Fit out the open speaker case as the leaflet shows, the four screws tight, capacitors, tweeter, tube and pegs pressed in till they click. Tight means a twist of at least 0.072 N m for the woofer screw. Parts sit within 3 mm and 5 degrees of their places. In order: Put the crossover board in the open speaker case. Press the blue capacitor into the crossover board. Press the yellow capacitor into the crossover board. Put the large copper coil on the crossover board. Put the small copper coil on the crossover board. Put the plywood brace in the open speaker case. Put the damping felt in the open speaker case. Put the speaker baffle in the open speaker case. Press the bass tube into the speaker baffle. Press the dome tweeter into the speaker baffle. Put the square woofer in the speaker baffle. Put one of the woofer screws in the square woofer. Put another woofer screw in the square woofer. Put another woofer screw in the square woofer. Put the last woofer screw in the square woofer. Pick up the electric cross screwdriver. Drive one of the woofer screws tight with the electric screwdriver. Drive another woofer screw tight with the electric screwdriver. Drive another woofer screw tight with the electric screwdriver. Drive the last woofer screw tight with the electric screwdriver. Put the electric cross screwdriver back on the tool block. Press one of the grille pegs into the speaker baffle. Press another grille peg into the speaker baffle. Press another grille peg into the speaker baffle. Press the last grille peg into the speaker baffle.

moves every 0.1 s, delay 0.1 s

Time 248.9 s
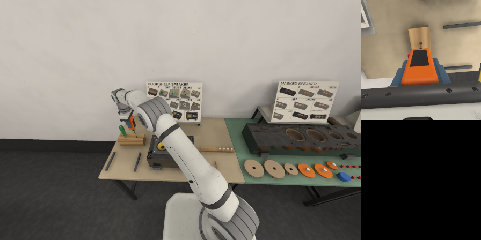C544 R416652391499600501495501400042e479567326 E502544

R500501499500500500500
hold
hold
R500507500
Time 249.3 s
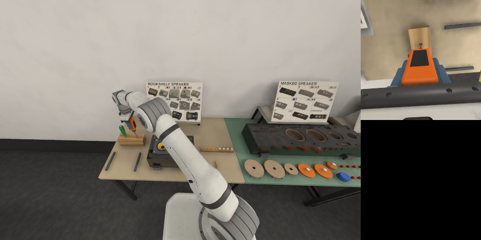C544 R416653391499600501495501400042e478567326 E502544

R500517500
R501527500
R500529500
R500524499
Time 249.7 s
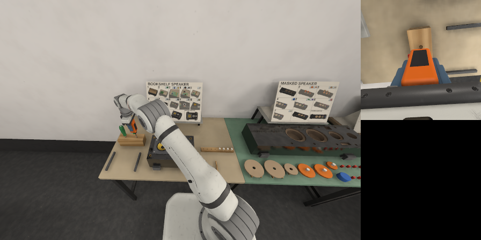C544 R416662391499600500495500400042e477571327 E502544

R500516499
R500506500
R501501500
hold
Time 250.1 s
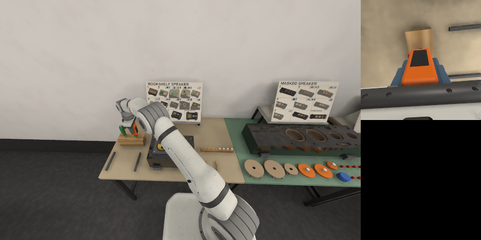C544 R416667391499600501495501400042e476573328 E502544

hold
hold
R500500499500500500520
hold
hold
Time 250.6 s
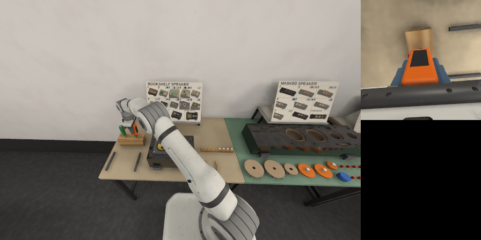C544 R416667391499600501495501400050e477572328 E502544

R500500500
hold
hold
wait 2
R500490500
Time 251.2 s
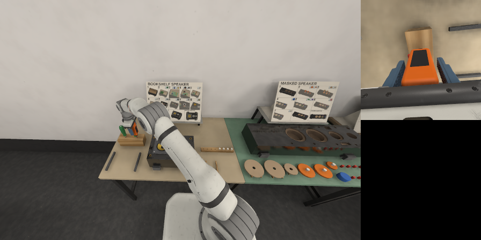C544 R416667391499600501495501400062e477573328 E502544

R500479500
R500463500
R501455499500500500464
R500451500
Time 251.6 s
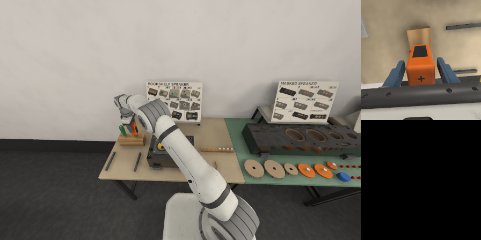C544 R416654391499600501495501400059e478567326 E502544

R502455499
R511467498
R522480497
R537493496
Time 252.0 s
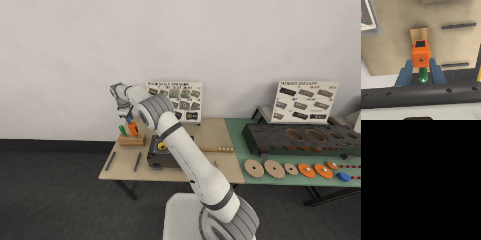C544 R421641391499600501495501400026e483559323 E502544

R548502495
R555510494500500499500
R556513493
R555516493
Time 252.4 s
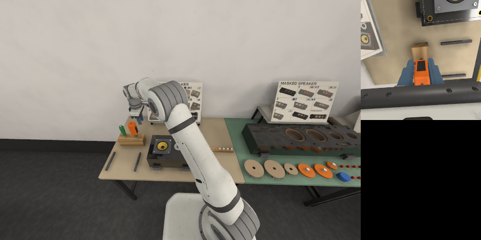C544 R441643388499600501495501400026e494547320 E502544

R555516493
R555516494
R555516494
R555517494
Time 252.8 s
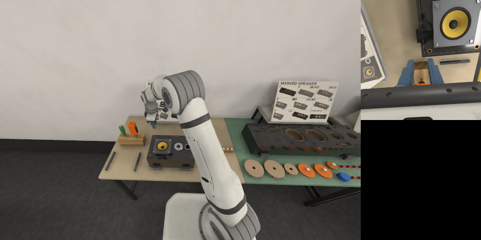C544 R463650386499600501495501400026e504540319 E502544

R555517493
R555516493
R555517493
R555517494
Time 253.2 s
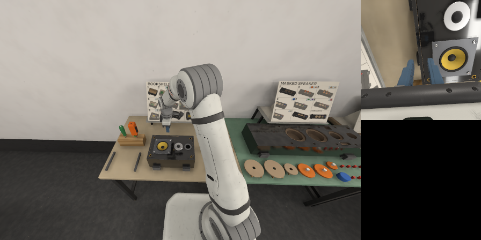C544 R485657383499600501495501400026e514536319 E502544

R555517494499499499500
R555516494
R555516494500500499500
R555516493
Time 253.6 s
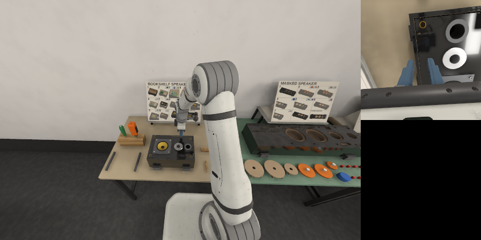C544 R507664380499600500495500400026e524535320 E502544

R555517493
R555517494
R555517494
R555516494
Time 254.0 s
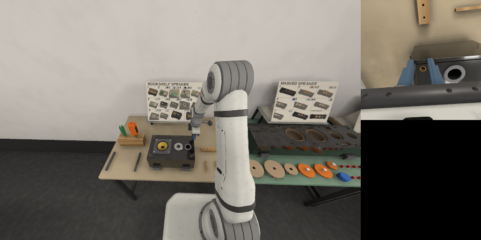C544 R529670378499600500495500400026e534536323 E502544

R555516493
R555517493500500499500
R555518493
R555518494
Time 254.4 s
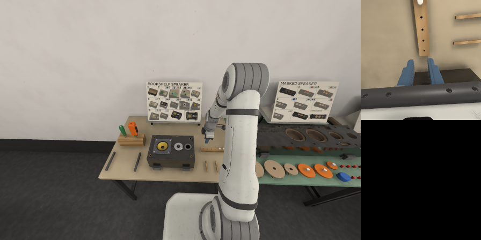C544 R551677375499600500495500400026e546539327 E502544

R553519494500499499500
R548519495
R541520495
R527519496
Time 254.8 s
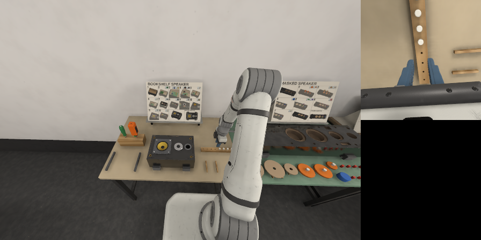C544 R571685373499600500496500400026e559544330 E502544

R513517498
R503511500
hold
hold
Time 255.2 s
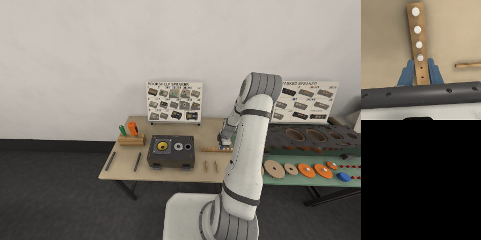C544 R574690372500600500496500400026e562548332 E502544

R500499500
hold
R500504500
R499512501
R499518501
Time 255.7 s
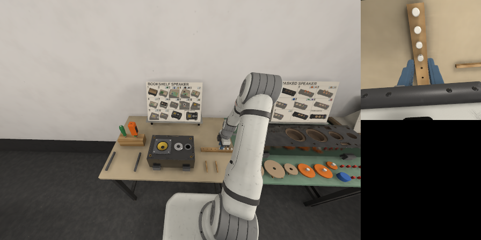C544 R574691372500600500496500400026e562549334 E502544

R499518501
R500513499
R500506499
hold
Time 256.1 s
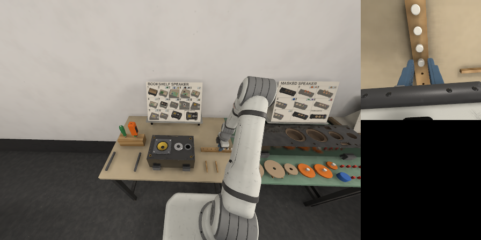C544 R574697373500600500496500400026e563553337 E502544

hold
R500500500500500500474
R500500500
hold
hold
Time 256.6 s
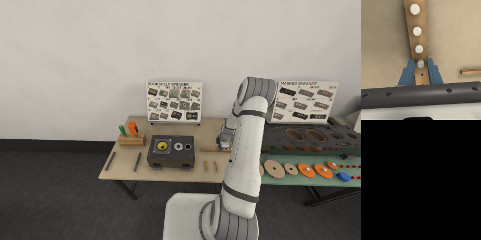C544 R574698373500600500496500400015e563553337 E502544

hold
hold
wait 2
R500489500
R498478500
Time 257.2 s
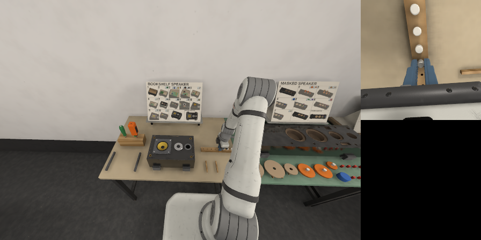C544 R574696372500600500496500400012e563552336 E502544

R489468501
R477465501
R463465503
R453468504
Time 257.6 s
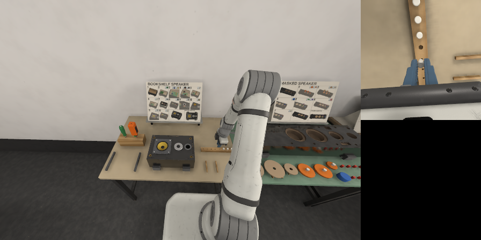C544 R566683373500600500496500400012e555542329 E502544

R448471505
R446474505
R446476504
R445477504
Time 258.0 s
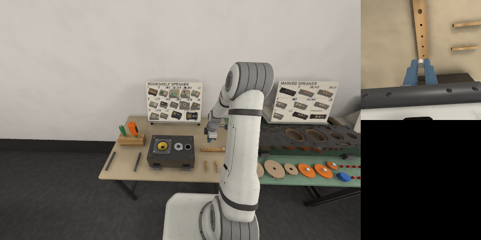C544 R544672375501600500496500400012e542536323 E502544

R445477505
R446479505
R452484504
R460491503
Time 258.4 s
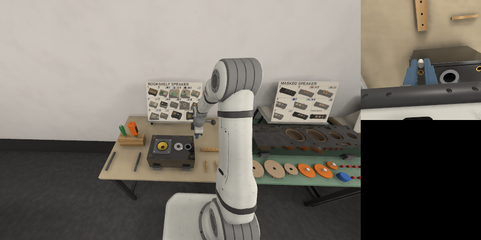C544 R523664377501600500496500400012e531533319 E502544

R475501503
R488509502
R497509500
hold
